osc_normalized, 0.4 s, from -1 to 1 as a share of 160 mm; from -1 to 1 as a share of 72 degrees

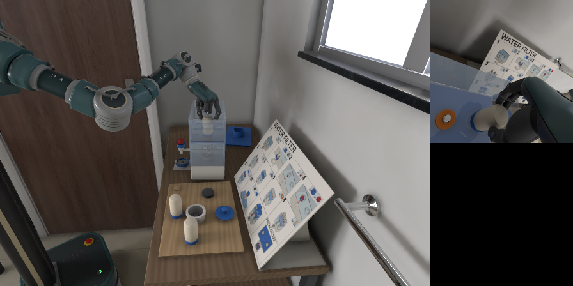R 628 -348 265, -9 -5 -99, 48 -88 0, 36, tips 16 22 125, 24 73 125, 7 73 125, -10 40 60, -21 40 54. Base. Camera 138 -1043 628, 53 70 -49, 80 -60 0

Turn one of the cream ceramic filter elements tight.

[-0.003, 0.003, 0.002, 0.000, 0.003, 0.637, 0.11, -0.001, -0.022, 0.001, 0.000, 0.018, 0.000, 0.000, 0.013, 0.000, 0.000, 0.000, 0.000, 0.000, 0.000, 0.000, 0.000, 0.000, 0.000]
